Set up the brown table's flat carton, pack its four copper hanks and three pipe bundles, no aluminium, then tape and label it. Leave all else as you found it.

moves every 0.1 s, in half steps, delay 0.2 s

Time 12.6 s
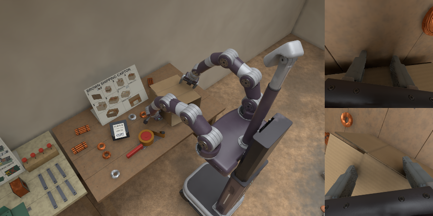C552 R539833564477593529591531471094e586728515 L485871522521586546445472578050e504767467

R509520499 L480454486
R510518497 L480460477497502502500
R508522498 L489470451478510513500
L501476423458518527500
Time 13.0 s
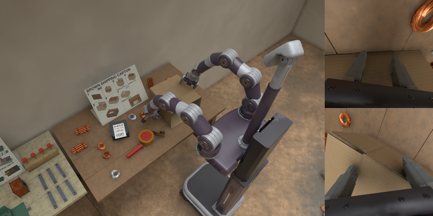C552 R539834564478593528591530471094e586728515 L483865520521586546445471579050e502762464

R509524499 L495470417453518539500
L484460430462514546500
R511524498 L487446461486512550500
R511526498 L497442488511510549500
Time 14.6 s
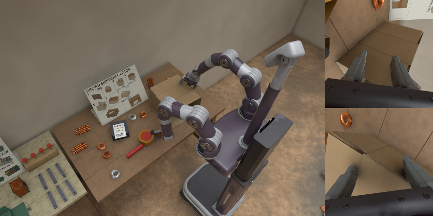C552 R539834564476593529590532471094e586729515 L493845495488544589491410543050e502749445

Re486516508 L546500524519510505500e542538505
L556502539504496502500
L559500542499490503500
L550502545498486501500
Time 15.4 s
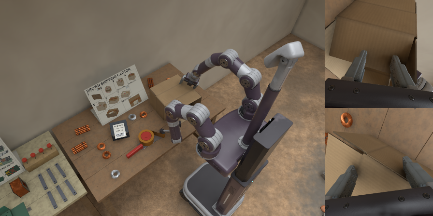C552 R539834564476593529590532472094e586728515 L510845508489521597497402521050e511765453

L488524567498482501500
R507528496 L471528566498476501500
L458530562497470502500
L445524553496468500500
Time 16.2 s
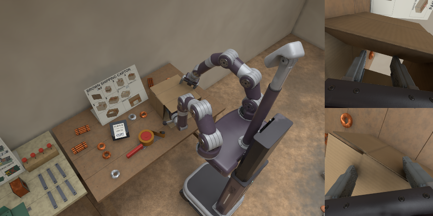C552 R539834564476592529590533470094e586729515 L499852532455520587491402518050e529773473

hold
hold
L541498495500520500500
L580494486500542500500
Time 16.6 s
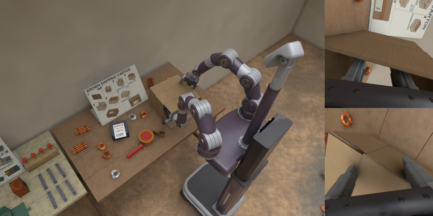C552 R539834564476593529590533471094e586728515 L491852533442521579488402517050e530773475

L592490462502548499500
L581484441503546498500
L565478418506544499500
L553474401512542500500
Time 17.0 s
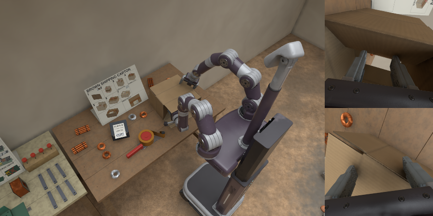C552 R539835564476593529590533471094e586728515 L506850527464521591493402520050e529771472

L548470395514540501500
L540462402516540500514
L524438423520540498500
L510418450522538498507
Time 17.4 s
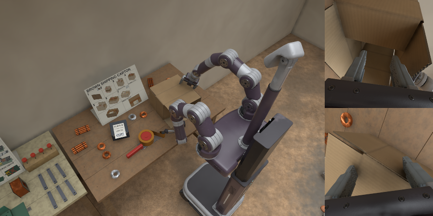C552 R539835564476593529590533471094e586728515 L516846509488516598498401516050e517769458

L504430491518530499500
L507452531512522497491
L511478563506512499500
L515492577503504501469
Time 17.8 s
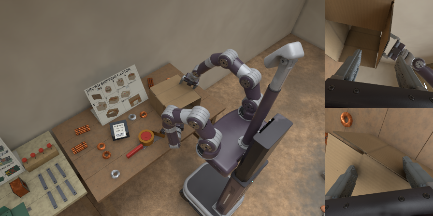C552 R539834563476592529590533471094e586729515 L519831498514503599501400503068e507762442

L516500579
R511528498 L513502569500500500468
L508502542
L503500517
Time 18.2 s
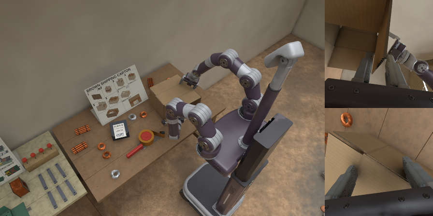C552 R539834564476593529590533471094e586728515 L522829512518500598500400500030e512761453

hold
hold
hold
hold
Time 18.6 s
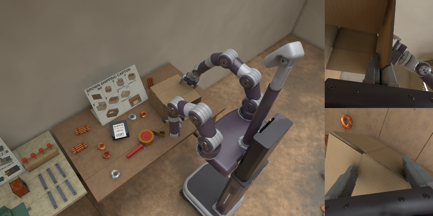C552 R539834565477592530590532470094e586729515 L523829516518501598500400500008e514761456

hold
R517512497
R531496505
R547480521
R560468534 L499492503499496498500
R568460541 L503456498490490492500
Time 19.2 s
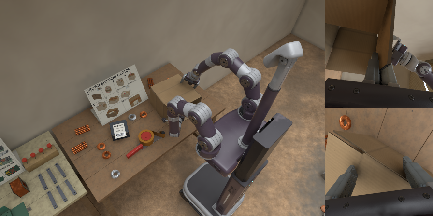C552 R542834565479593528591530470094e587728516 L523829517519501598500400501008e515761457

R567458542497504499490 L506416499482482485500
R547456537494526506500 L506396510476476479500
R525456531489550513490e512494505 L502392520473470474500e586350473
R508462525487560517500 L495400524471468471500
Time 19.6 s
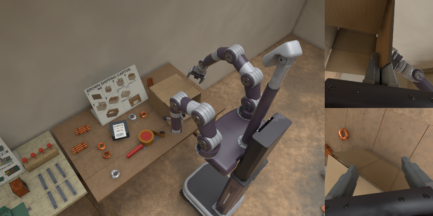C552 R554827574481594527591528469084e596722518 L523820518510508599494401508008e520748456

R502464522487562517489 L489404525472464468500
R500470516487560517500 L483418522476464463500
R498470513488560519490 L478428518479462461500
R495472512486562520500 L470440516482460462500
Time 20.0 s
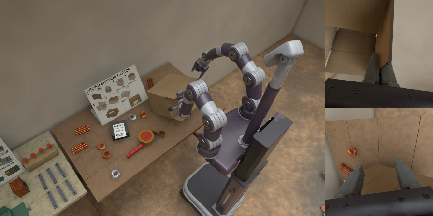C552 R558818580481595526567532433063e599720519 L522799522489529595468408525008e539718446

R494472510485562518489 L465452511485460462500
R495472512485560518500 L462466506488460460500
R498472513486560520490 L458476499490458459500
R498470513488560519500 L455484491495458459500
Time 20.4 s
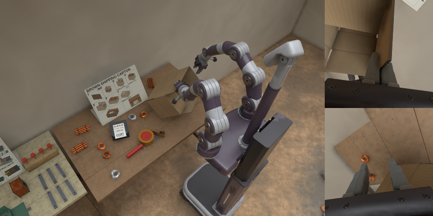C552 R557812583479594525526530408042e600719519 L516786526474548584436426523007e548707436

R498470513487560517489 L454492485497458460500
R497472511485560518500 L454504476502458460500
R495472512486562520490 L455512471504458460500
R497474511486560520500 L458526464506458459500
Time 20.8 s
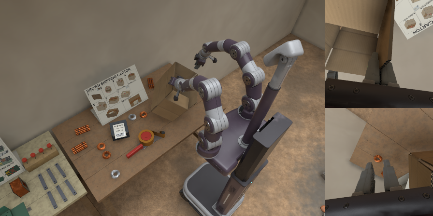C552 R556807586478594526479521405021e601718519 L506783524468562571412452502007e548704434

R497472511485560518489 L460538456508458458500
R498472513485560518500 L466558450513460460500
R489474509487554517500 L473576446514460461500
R448484487494526513500 L482582446515462466500
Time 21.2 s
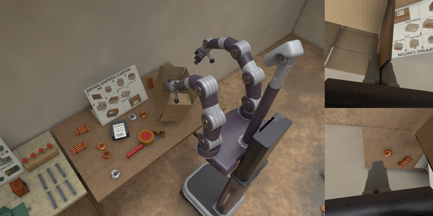C552 R555801589477594526436506423000e601717519 L497789517466569564406480472007e544703437

R403498462501494509500 L490578455513468474500
R381504452506478506500 L498568473503482489500
R376506450506474506500 L505548492495494503500
R376506450507472508500 L507524500
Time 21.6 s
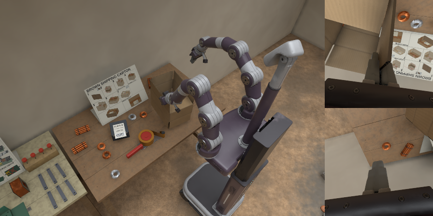C552 R545798587473593526422495438000e597718519 L493806507466570563416508447007e535707442

R378506451507472508500
R377506449507474508500 L504510495
R377504449504474507500
R375506449504474507500
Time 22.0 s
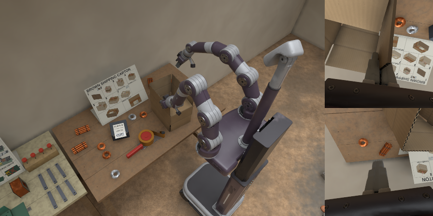C552 R521800578466591525433495426000e585724517 L493811507463570561417505444007e534710446

R384504452507474508500
R428502468 L504510495498502501500
R474498487502494503500
hold
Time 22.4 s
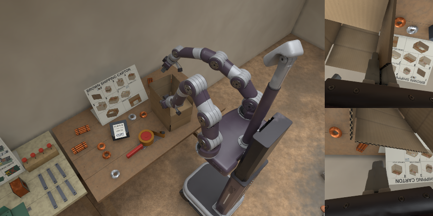C552 R495801568459589521448495415000e572734516 L493811507463570561417505444007e534710446

hold
hold
hold
hold
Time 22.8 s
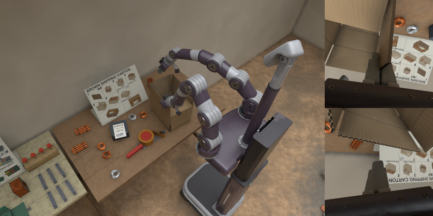C552 R489801566456588520452496412000e570736515 L493811507463570561417504444007e534710446

R502498499
hold
hold
hold
L504508495
hold
L504506495
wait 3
R502536496503502498500 L504504495
R507570491506504494500
R520562472503504494500
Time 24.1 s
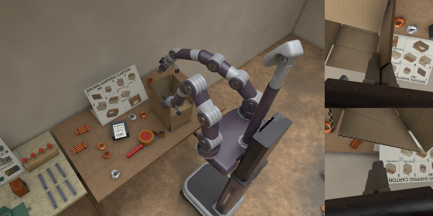C552 R489802566456588520452496412000e570736515 L493811507463570561417504444007e534710446

R533530450501504495500
R544514437499502494500
R550520431496500493500
R543534435495500491500 L503506498
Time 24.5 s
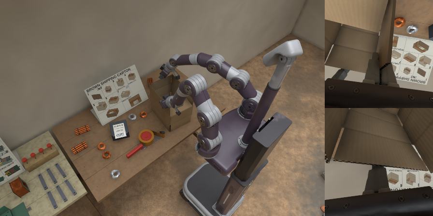C552 R492812561460589523450500414000e571735512 L493811507463570561417504444007e534710445

R536548444495500491500 L502506499
R530564457495500491500
R521574469493500492500
R511580487493500492500 L501504497
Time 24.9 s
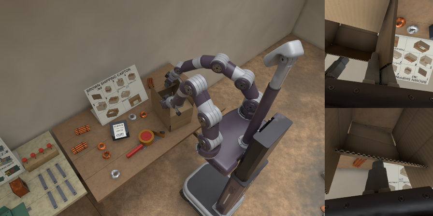C552 R500818549464591522449500414000e574729506 L493811507464570561416504446007e534710445

R499582503495498491500
R488580519495498491500
R480570533496500493500
R476554538497500495500
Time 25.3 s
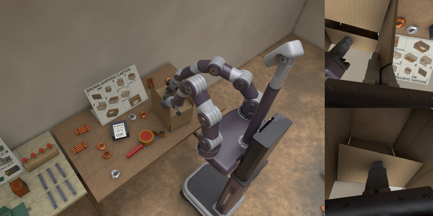C552 R503835545469593518450500414000e569737508 L493811507464570561416504445007e534710446

R481534530498500497500 L502506499
R502494496500500500500
R525456464503500505500
R528424458505500509500
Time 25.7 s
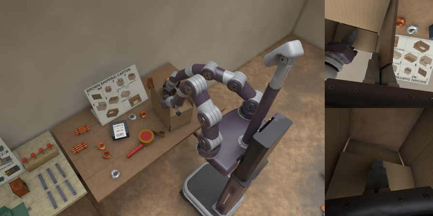C552 R499846551473595516450500414000e564750513 L493811507464570561416504445007e534710446

R524408470504500507500 L502504496
R518398499
R514390524
R511384535 L503506498
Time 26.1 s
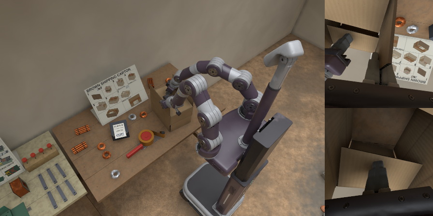C552 R504833544468593519450500414000e570735507 L493811507463570561417505445007e534710446

R512388537500498500500
R519412533502484496500
R526440529507468491500
R536466530512452488500
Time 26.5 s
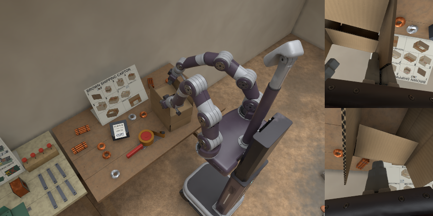C552 R506812549468593519450500413000e578724506 L493811507463570561417504445007e534710446

R547486528514440485500
R550494526516434484500
R547496525516434484500
R545504522516436484500
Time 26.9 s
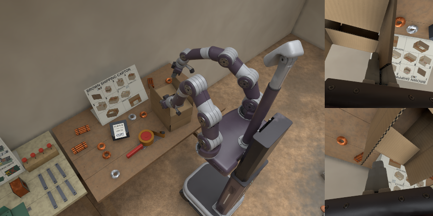C552 R514802556470594515481510402000e584721509 L493811507463570561417504445007e534710446

R541512518515440486500
R524534509510460489500
R502554499504484495500
R477552485499496503500
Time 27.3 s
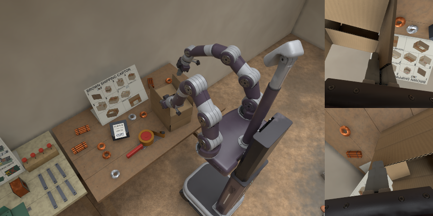C552 R524803561474596512530520407000e587720511 L493811507463570561417504445007e534710446

R462538471492500510500
R454526465482500520500
R450526462476498526500
R453534463482498517500
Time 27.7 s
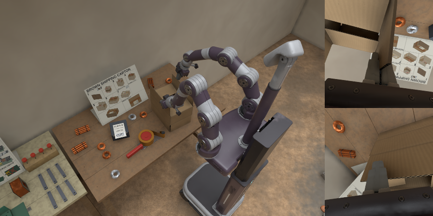C552 R520813558472596509537519409000e583724513 L493811507463570561417504445007e534710446

R457546463
R465558467
R473562479
R487542489 L504506500
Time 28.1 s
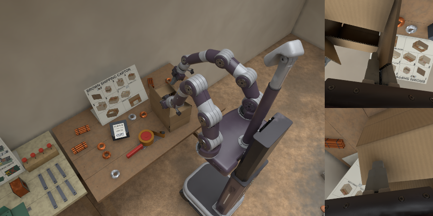C552 R510819552461592499535514407000e580729515 L493811507462570560417504444008e534710446

R497518495
hold
R501506497 L504506500501500497500
hold
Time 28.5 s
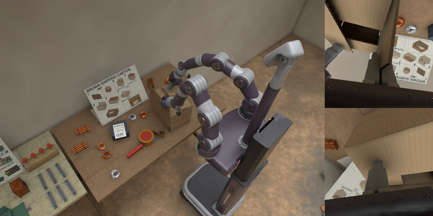C552 R507826549461592499535514407000e576734515 L493811506463570561417504444008e534710446

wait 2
R501508497
R501510497
R501510497
R501510497
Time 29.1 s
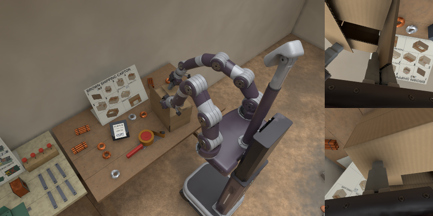C552 R507827549461592499535514407000e576734515 L493811506463570561417504444008e534710446

hold
hold
hold
L504504500500500500530
